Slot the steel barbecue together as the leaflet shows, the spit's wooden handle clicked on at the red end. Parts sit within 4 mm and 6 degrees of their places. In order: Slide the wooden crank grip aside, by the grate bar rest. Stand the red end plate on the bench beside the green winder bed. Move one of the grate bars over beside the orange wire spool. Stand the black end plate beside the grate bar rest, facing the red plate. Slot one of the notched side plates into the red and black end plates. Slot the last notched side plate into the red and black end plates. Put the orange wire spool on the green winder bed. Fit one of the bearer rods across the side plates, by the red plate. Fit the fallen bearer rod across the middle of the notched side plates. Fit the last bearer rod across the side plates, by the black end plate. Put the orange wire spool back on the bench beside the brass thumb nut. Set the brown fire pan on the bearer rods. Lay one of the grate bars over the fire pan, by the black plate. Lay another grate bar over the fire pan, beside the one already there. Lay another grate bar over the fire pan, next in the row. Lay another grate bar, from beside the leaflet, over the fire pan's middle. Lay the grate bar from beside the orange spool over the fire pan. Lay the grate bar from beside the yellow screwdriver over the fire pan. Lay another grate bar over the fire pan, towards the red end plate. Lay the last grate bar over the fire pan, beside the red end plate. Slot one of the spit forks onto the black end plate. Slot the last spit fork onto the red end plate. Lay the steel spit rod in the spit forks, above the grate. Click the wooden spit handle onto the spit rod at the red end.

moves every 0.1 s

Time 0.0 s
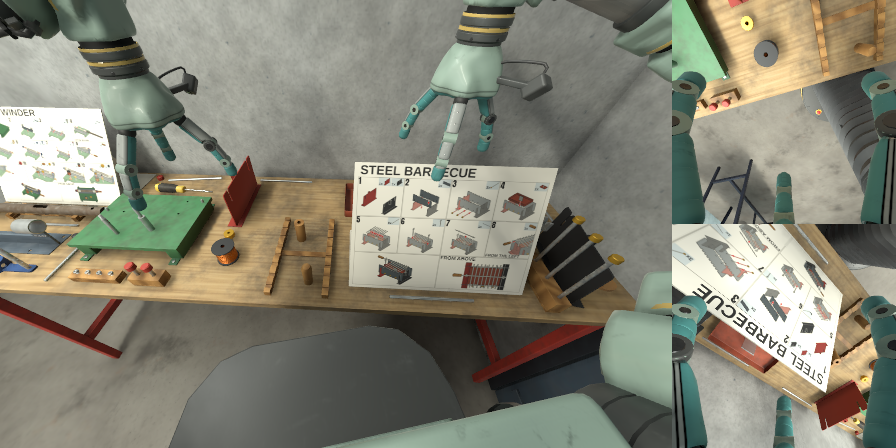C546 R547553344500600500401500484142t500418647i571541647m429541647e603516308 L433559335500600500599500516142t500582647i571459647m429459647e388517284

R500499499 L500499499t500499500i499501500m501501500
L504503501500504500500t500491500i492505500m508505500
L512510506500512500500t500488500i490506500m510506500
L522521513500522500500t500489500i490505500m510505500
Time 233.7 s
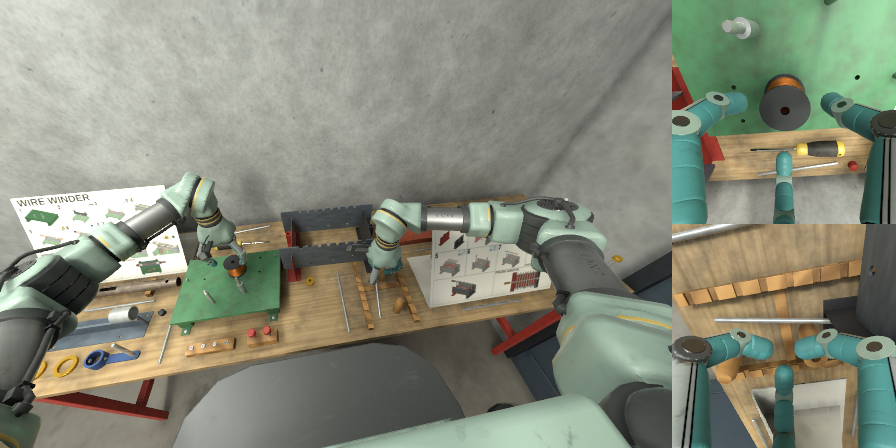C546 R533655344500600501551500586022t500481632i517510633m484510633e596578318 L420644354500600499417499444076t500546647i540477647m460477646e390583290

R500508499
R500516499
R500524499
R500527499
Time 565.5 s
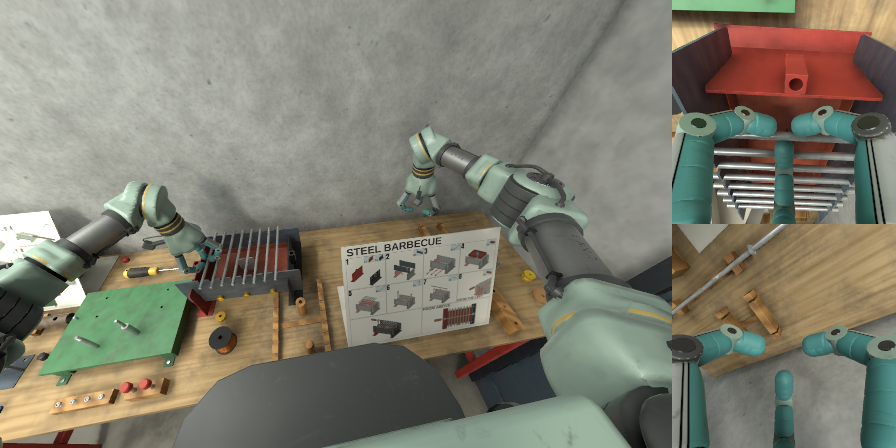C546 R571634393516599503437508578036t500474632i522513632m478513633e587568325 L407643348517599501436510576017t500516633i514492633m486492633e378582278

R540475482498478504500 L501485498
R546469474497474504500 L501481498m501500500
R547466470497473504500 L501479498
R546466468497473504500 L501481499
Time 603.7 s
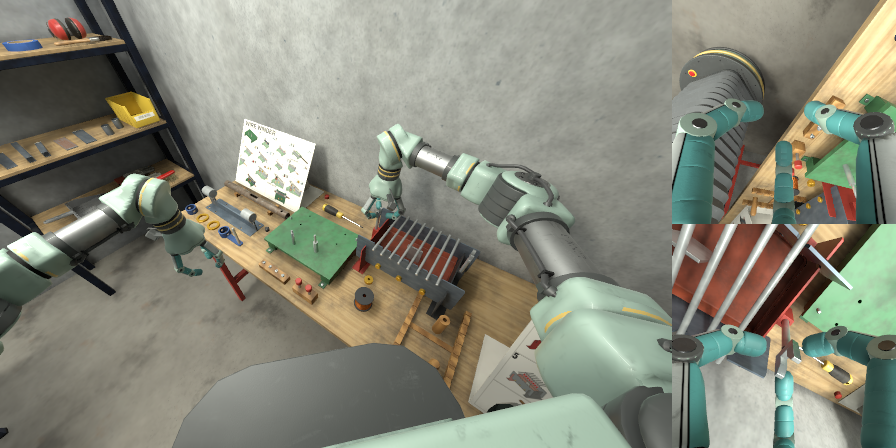C546 R536628382499600501413499549036t500474632i522513632m478513632e581569327 L413636341514599499470506595044t500530647i526485647m474485646e375577277

R501472499 L523504475503539501500
R500478499 L523504476503540502500
R500487498 L523504476503540502500
L523503476503539502500
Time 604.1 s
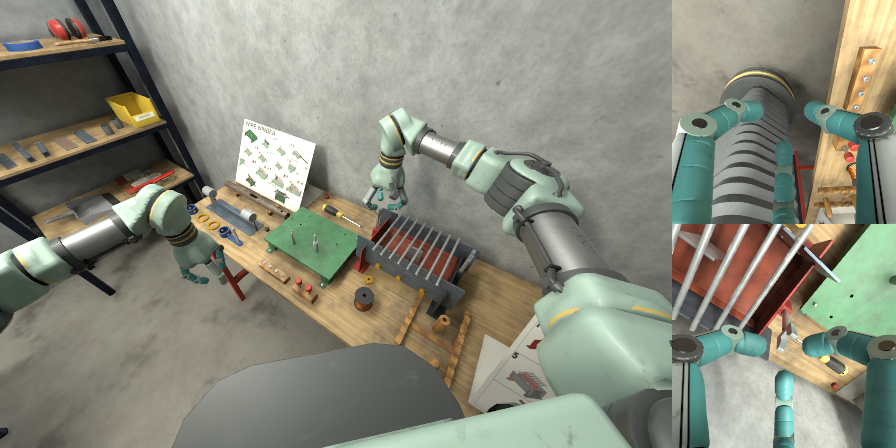C546 R536620383499600501413499549036t500474632i522513632m478513632e582563327 L421638332510599496519502598044t500530647i526485647m474485646e374576276

L523504476503539502500
L523504475503539502500
L523504475503539501500
L523503476503539501500
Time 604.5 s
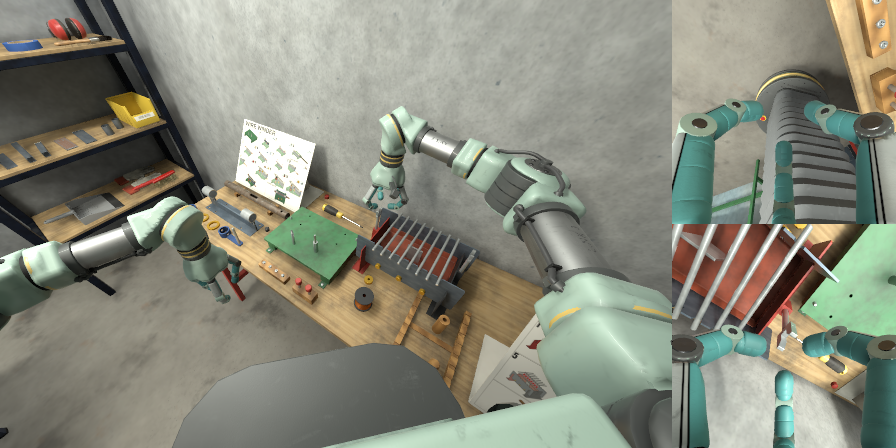C546 R536620382499600500413499549036t500474632i522513632m478513632e582563327 L429640324506600496562499578044t500530647i526485647m474485646e375575277

L523504476503539501500
L523504476503539502500
L523504475503539502500
L522503476503538502500
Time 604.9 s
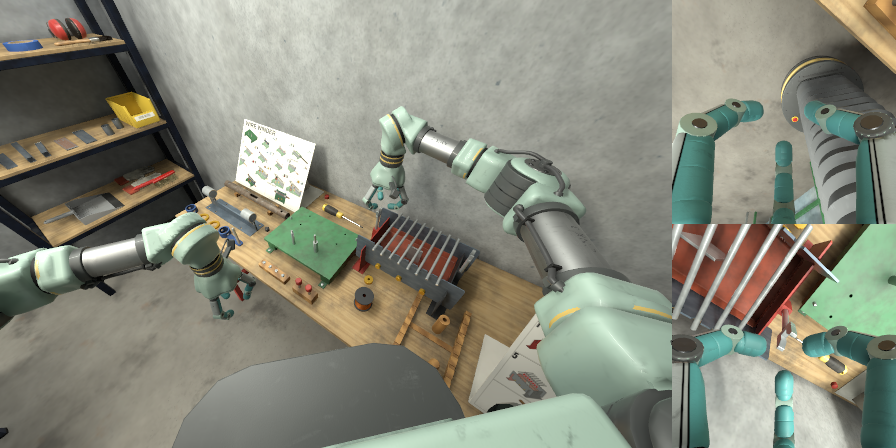C546 R536620382499600500413499549036t500474632i522513632m478513632e582563327 L436642316502600498591499541044t500530647i526485647m474485646e376573280

L519503479502532501500
L515502484502525501500
L508501490501514501500
hold
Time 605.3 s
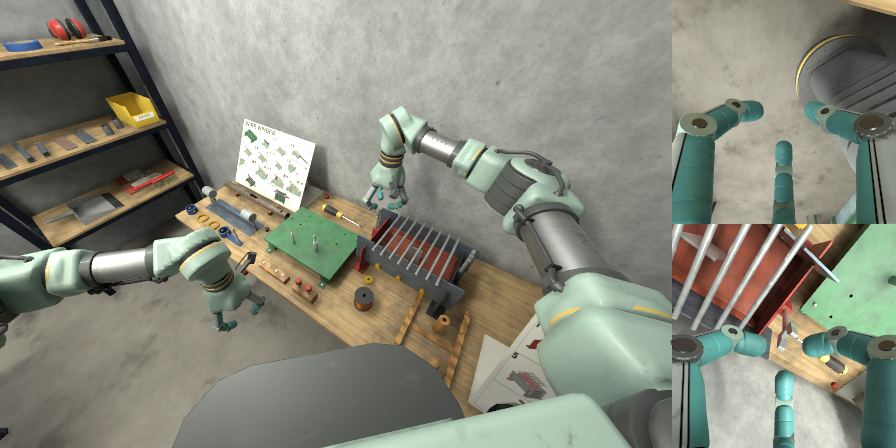C546 R536620382499600500413499549036t500474632i522513632m478513632e581563327 L442643310500600500600500508044t500530647i526485647m474485646e378573282

L501499498500501500500
hold
hold
L500499499
hold
L500499500
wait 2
L501499499
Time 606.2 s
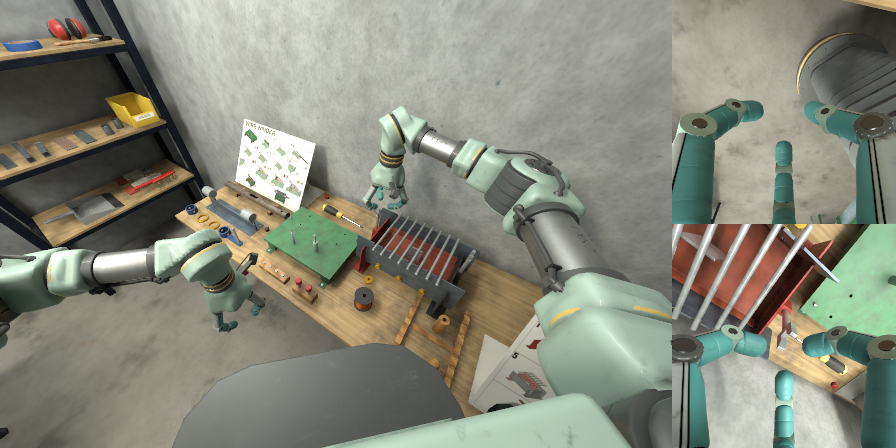C546 R536620382499600500413499549036t500474632i522513632m478513632e581563327 L442643310500600500600500507044t500530647i526485647m474485646e378573283

hold
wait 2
L500499499 B497496496
B489487485
B479476471
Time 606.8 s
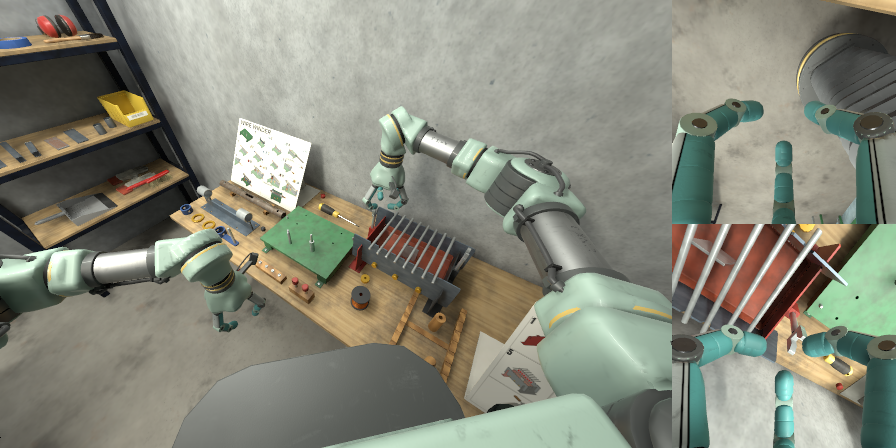C546 R537620382500600500413500549036t500474632i522513632m478513632e582563327 L443644309501600499600499507044t500530647i526485647m474485646e380573281

B469465457
B462458448
B459454445
B460456447
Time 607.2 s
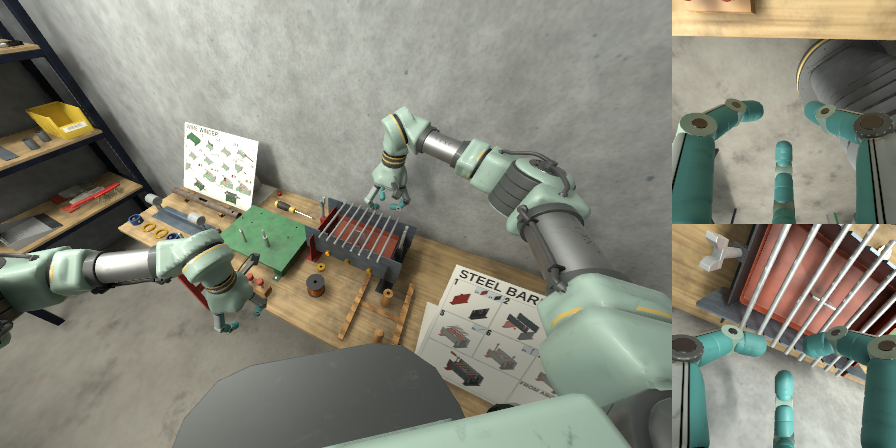C546 R536620382498600501413498549036t500474632i522513632m478513632e577563330 L442643309500600500600500507044t500530647i526485647m474485646e374573282

B466462454
B475472465
B486484480
B494492490
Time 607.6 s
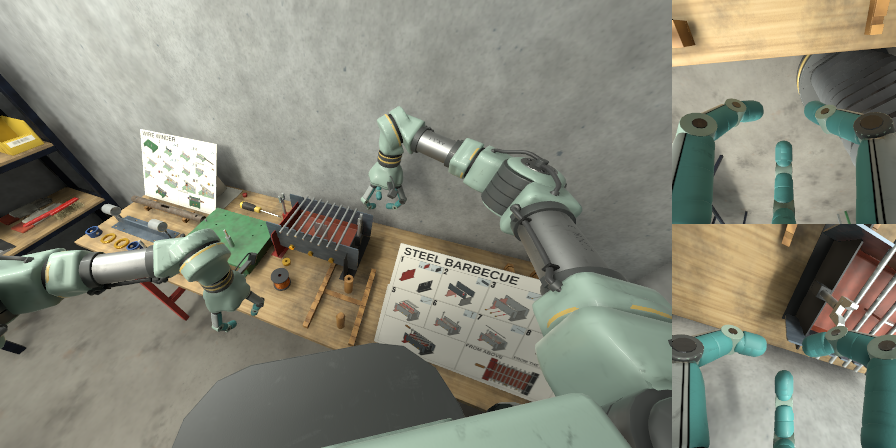C546 R533620384498600501413498549036t500474632i522513632m478513632e577563330 L440643311500600500600500507044t500530647i526485647m474485646e375573284

B497487487
B494474475
B490459462
B486449453
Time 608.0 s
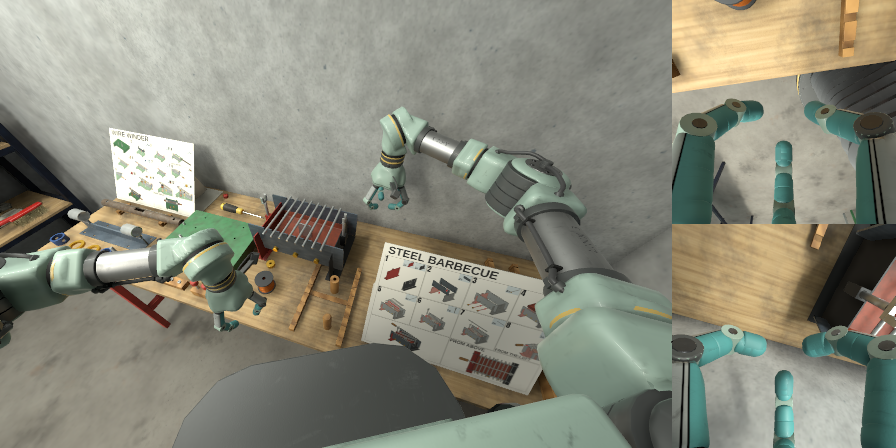C546 R539620382500600500413500549036t500474632i522513632m478513632e583563328 L445644310501600500600499507044t500530647i526485647m474485646e380573280

B484443447
B483443447
B485449452
B488459462
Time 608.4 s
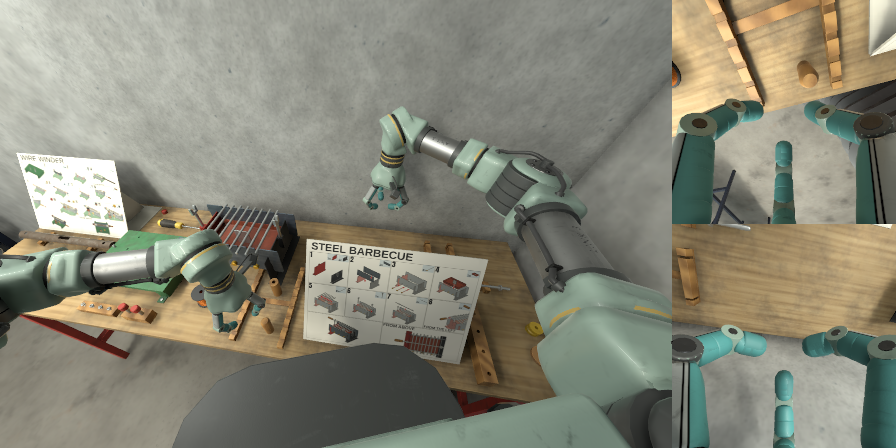C546 R534620382498600500413498549036t500474632i522513632m478513632e574563328 L440643310499600500600501507044t500530647i526485647m474485646e371573281

B492473473
B497487487
hold
hold
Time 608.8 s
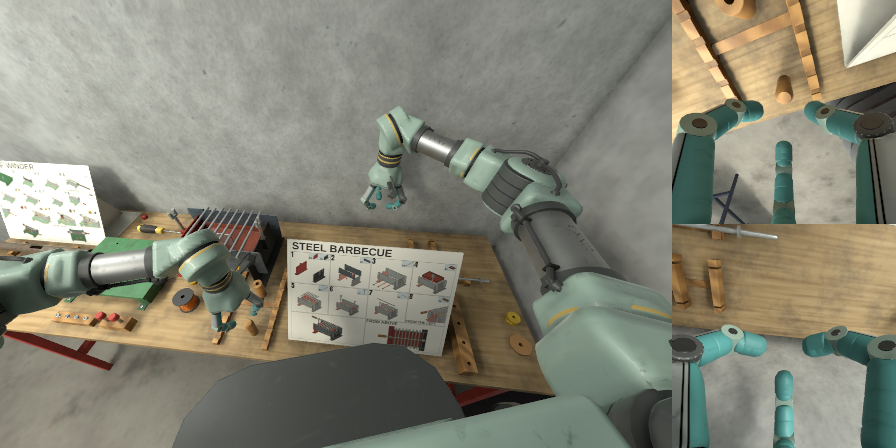C546 R534620383499600500413499549036t500474632i522513632m478513632e580563328 L441644310500600500600500507044t500530647i526485647m474485646e377573282

hold
hold
hold
hold
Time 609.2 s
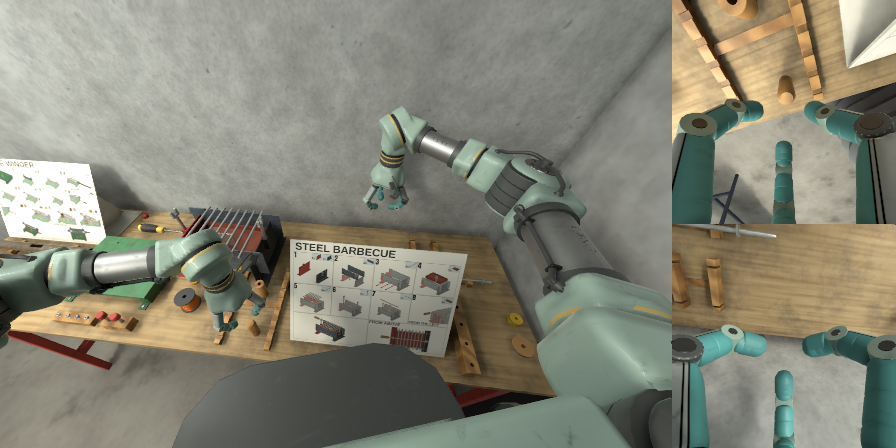C546 R536620382499600500413499549036t500474632i522513632m478513632e582563327 L442643310500600500600500507044t500530647i526485647m474485646e378573283

hold
hold
hold
L499509499
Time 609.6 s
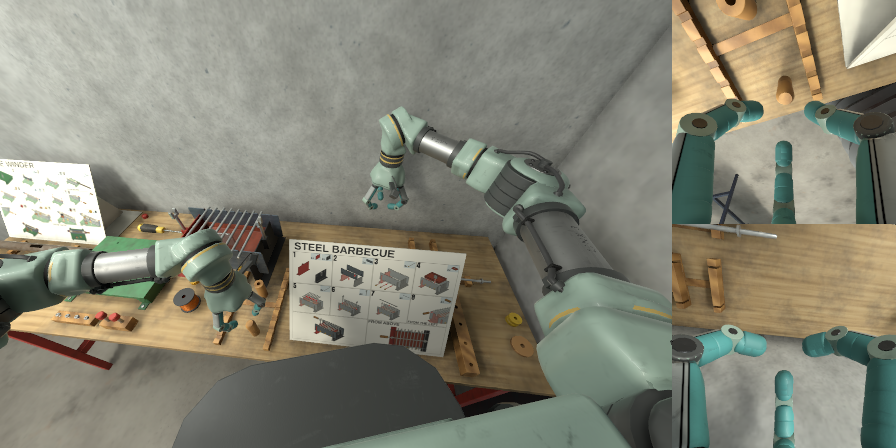C546 R536620383499600500413499549036t500474632i522513632m478513632e582563327 L442644310500600500600500507044t500530647i526485647m474485646e379573283

R501498498 L500519498
L500531497500501500500
L500536498
L500538498
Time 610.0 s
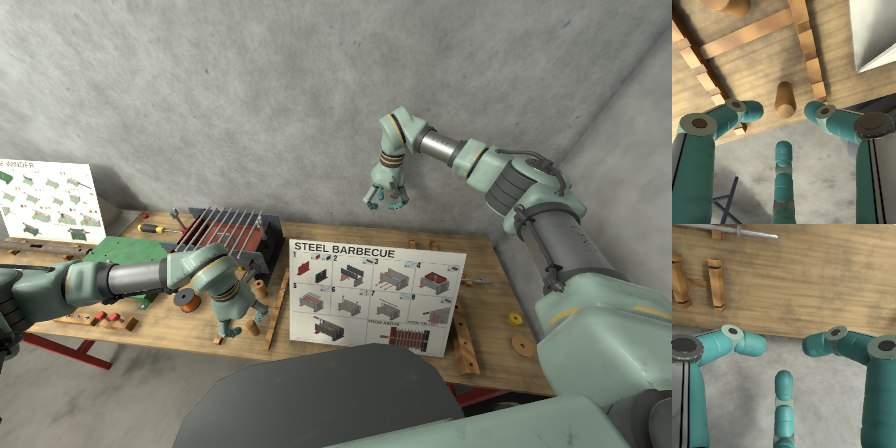C546 R536620382499600500413499549036t500474632i522513632m478513632e582563327 L442654310500600500600500506044t500530647i526485647m474485646e379578282

L500535499
L499527499
L500518499
L500509499
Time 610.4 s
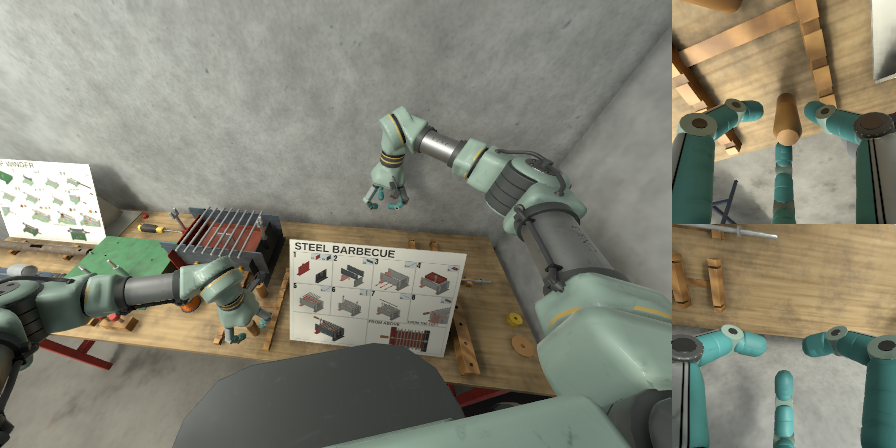C546 R536620382499600500413499549036t500474632i522513632m478513632e582563327 L442664310500600500600500506044t500530647i526485647m474485646e381584281

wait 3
R500499499
hold
L501498499
hold
hold
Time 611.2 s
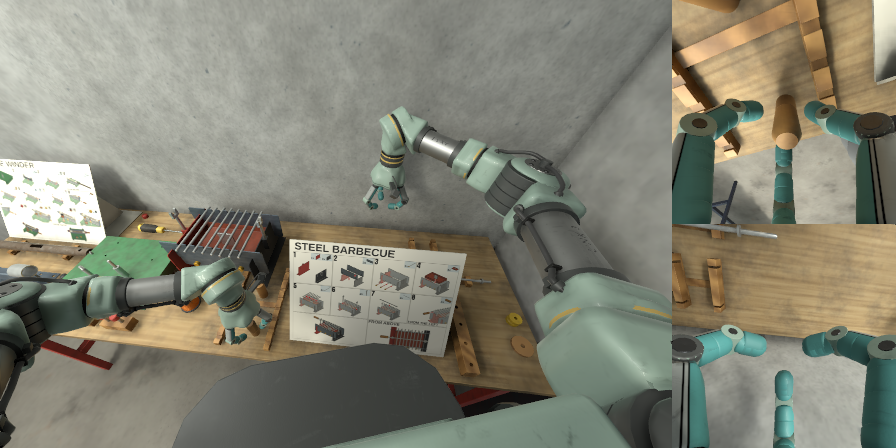C546 R536620383499600500413499549036t500474632i522513632m478513632e582563327 L442665310500600500600500506044t500530647i526485647m474485646e381585281

L502498499t500495500i496502500m504502500
L502497499
L502497498t500495500i496503500m504503500
Lt500495500i496503500m504503500
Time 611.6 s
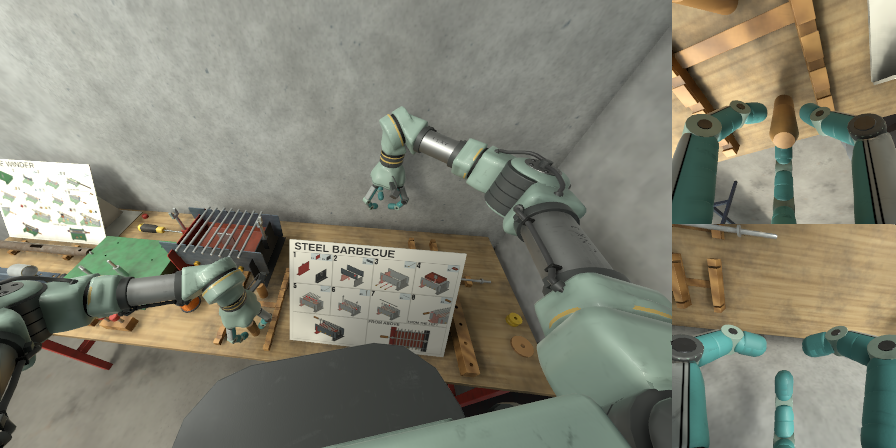C546 R536620383499600500413499549036t500474632i522513632m478513632e582563327 L443664310500600500600500506035t500525647i522487647m478487646e381585281

Lt500495500i496503500m504503500
L500499499t500495500i496502500m504502500
Lt500495500i496502500m504502500
Lt500495500i496502500m504502500
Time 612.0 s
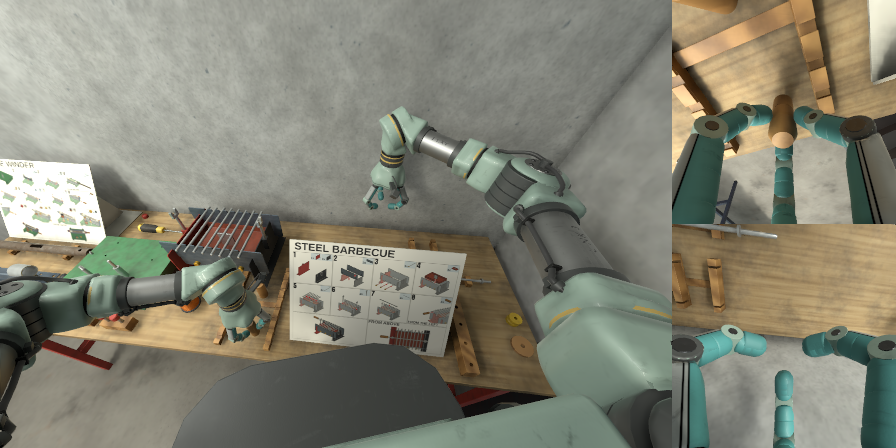C546 R536620383499600500413499549036t500474632i522513632m478513632e582563327 L443664310500600500600500506024t500518647i518490647m482490647e381585281

Lt500495500i496502500m504502500
Lt500494497i492504496m508505496
Lt500481489i475514484m524514484
Lt500469478i463522467m537522467
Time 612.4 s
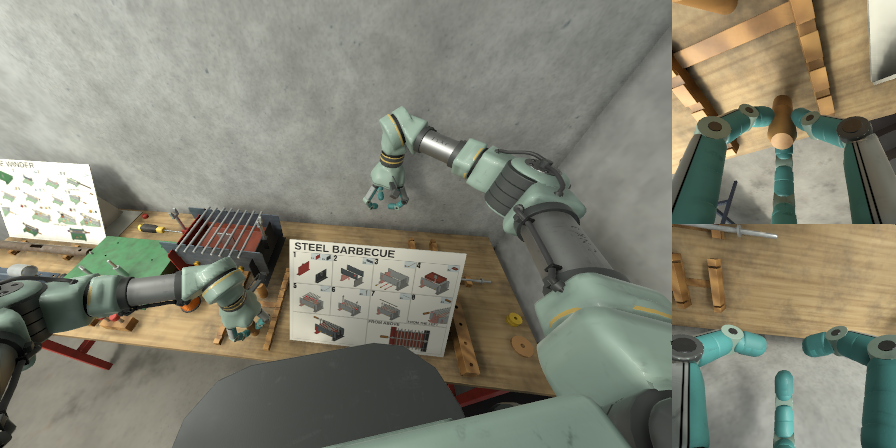C546 R536620383499600500413499549036t500474632i522513632m478513632e582563327 L443664310500600500600500506019t500515646i516491646m484491646e381585281

Lt500467476i460523462m540523462
R502499497t500506500i497498500m503498500
R510501493499501500500m504498500 L501496499i461523463
R520504488498502500500i497497500 L501492499t500469478
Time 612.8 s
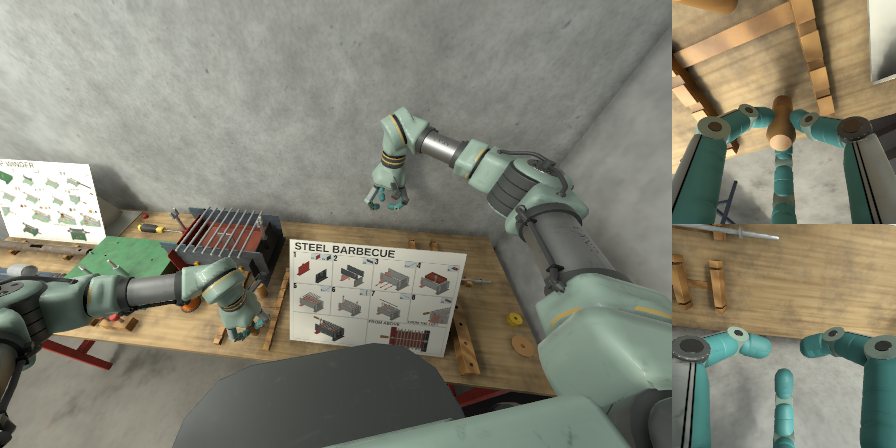C546 R538620381499600500413499549029t500479632i520512632m480511632e583563327 L443664310500600500600500506017t500514645i516491645m485491645e382585281

R534507481496503500500t500499500i500499500m501500500 L501486499
R545509476495503500500t500503498i494496497m506497497 L500482499
R551510473494504500500t500501500i498499500m502499500 L500481499
R552511472494504500500t500503498i494497497m506496497 L500484499
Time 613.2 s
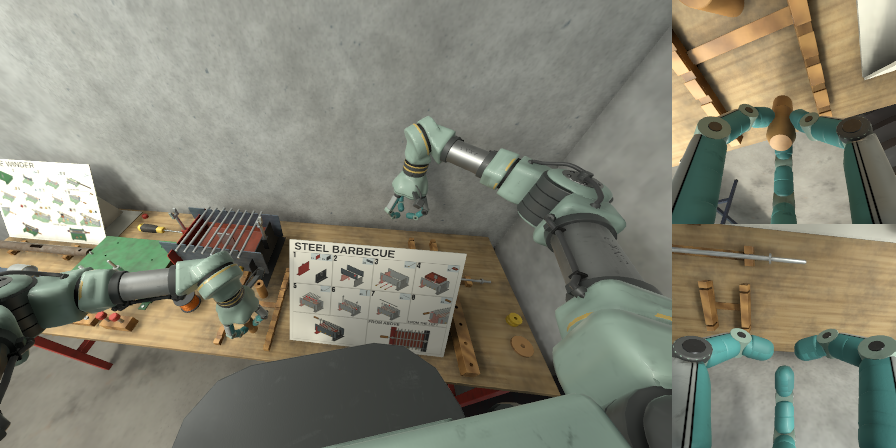C546 R553624374499600494415502553022t500481632i517509631m484510631e595565322 L443658310500600500600500506017t500514645i516491645m485491645e380582282

R551511471494504500500t500498501i501501501m499500501 L500490498
R551511472494504499500t500499501i501501502m498501502
R551511472494504499500 L500498499
R549511473494504499500
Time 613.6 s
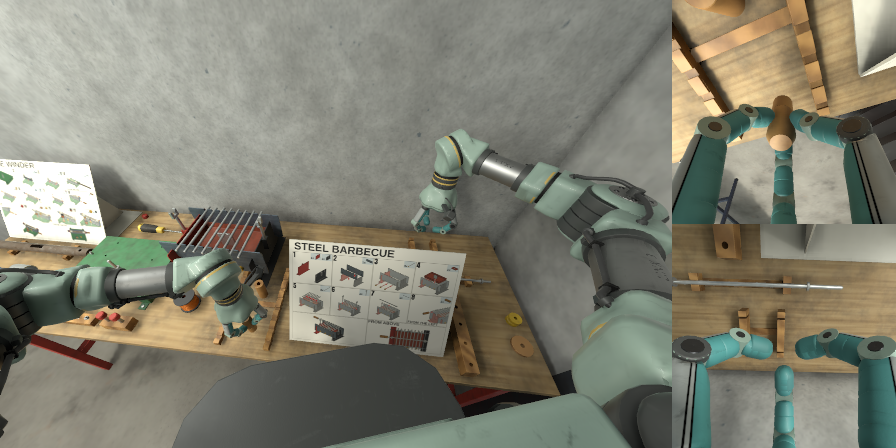C546 R571628364499599487418506557024t500480632i517510633m483510633e608567313 L443657310500600500600500506017t500514645i516491645m485491645e380581282

R543509476495503500500
R533507480496502500500
R520503488
R508501494 L499499499
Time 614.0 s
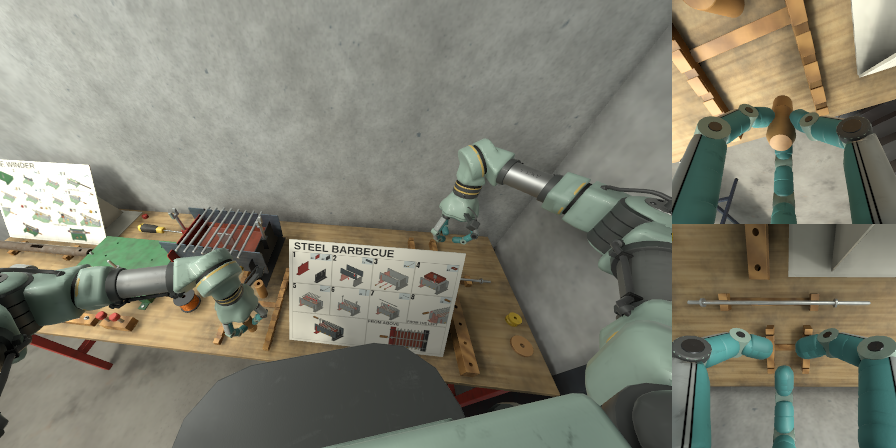C546 R581631358498598483419509558024t500480632i517510633m483510633e616567306 L442657310500600500600500506017t500514645i516491645m485491645e380581282

hold
hold
hold
hold
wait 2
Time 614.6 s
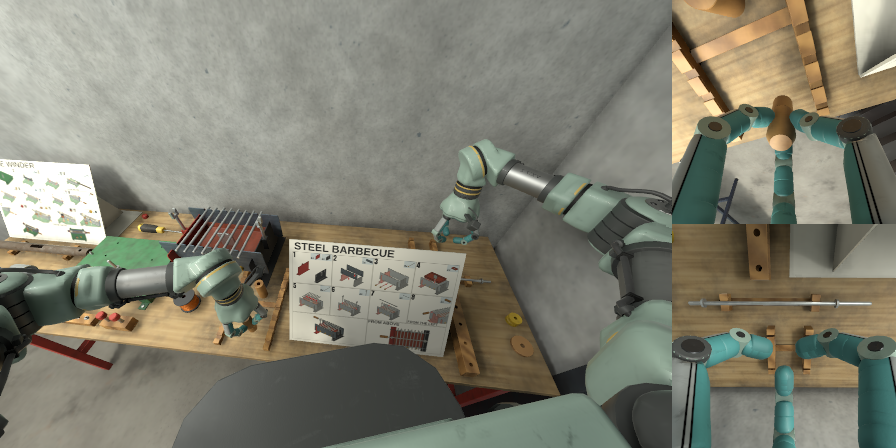C546 R582631358498598483419509558024t500480632i517510633m483510633e616567306 L442657310500600500600500506017t500514645i516491645m485491645e380581282

L499499498
R498498499
hold
hold
hold
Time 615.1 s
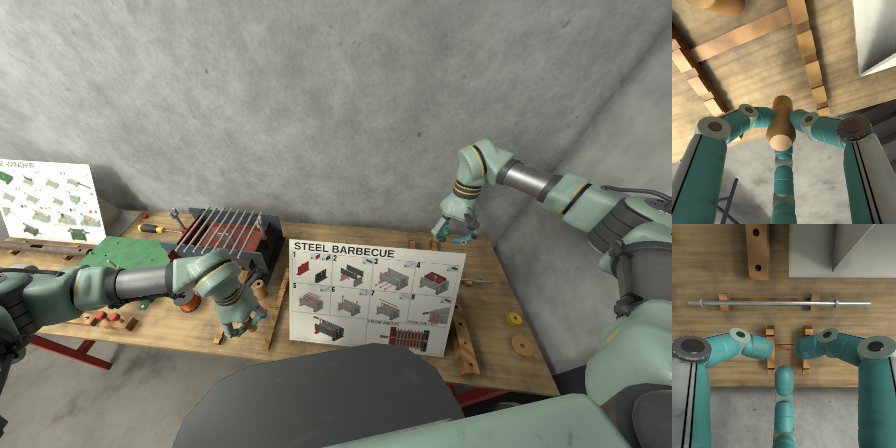C546 R581631358498598483419509558024t500480632i517510633m483510633e616567306 L442657310500600500600500506017t500514645i516491645m485491645e380581282

R500509496
R500520494
R501536491
R501545491
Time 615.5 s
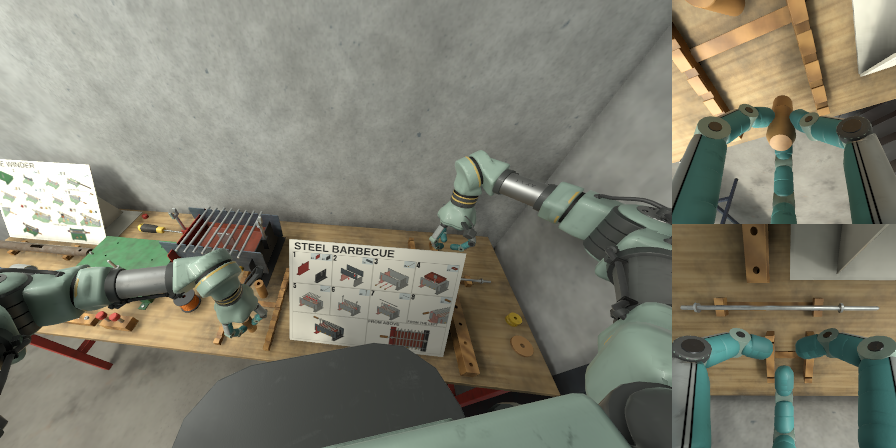C546 R582639356498598483419509558024t500480632i517510633m483510633e616570305 L442657310500600500600500506017t500514645i516491645m485491645e380581282

R501552490500501500500
R500554489
R500552489 Lt500470479i460522463m540522463
R500550489
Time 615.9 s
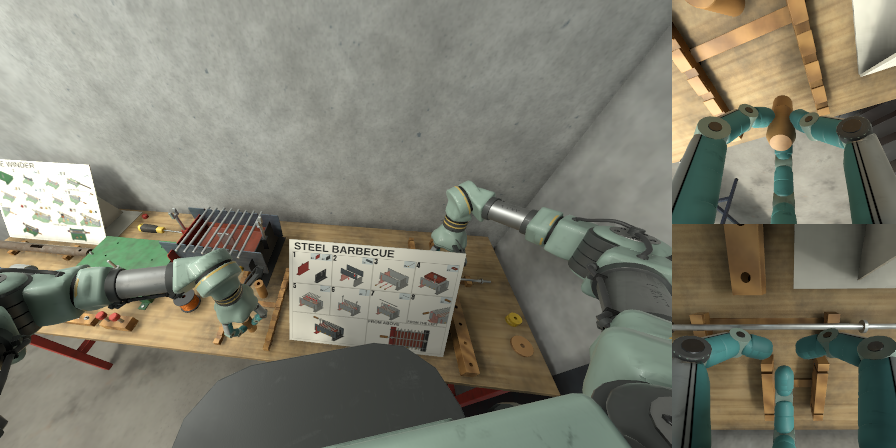C546 R582659353498598482420509559024t500480632i517510633m483510633e615580303 L442657310500600500600500506017t500514645i515491645m485491645e380581282

R500545490
R499540491
R499529494
R499519496
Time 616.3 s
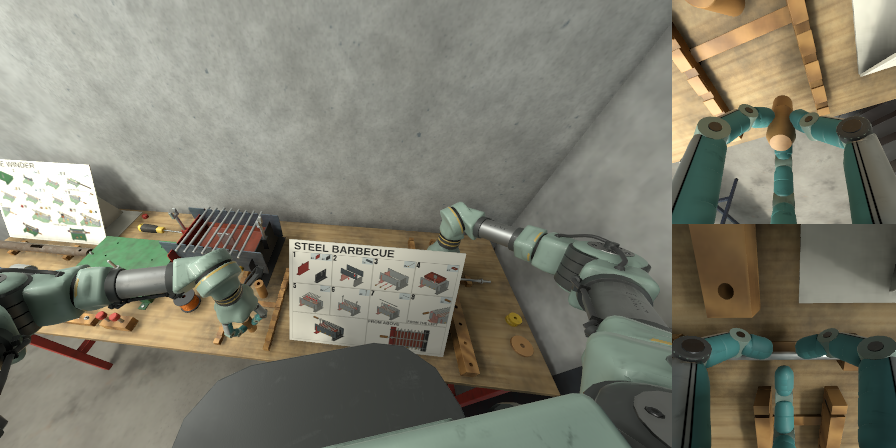C546 R582673350498598482420509559024t500480632i517510633m483510633e612588302 L442657310500600500600500506018t500514645i515490645m485491645e380581282

hold
R500502498
hold
hold
Rt500505500i495497500m505497500
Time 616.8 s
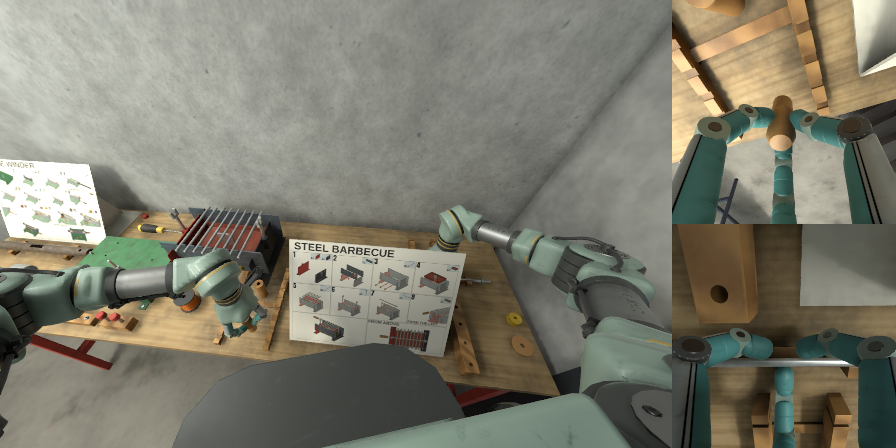C546 R582674350498598482420509559024t500480632i517510633m483510633e612589302 L442657310500600500600500506018t500514645i515490645m485491645e380581282

hold
Rt500505500
Rt500504500i495497499m501500499
Rt500504500i495497499
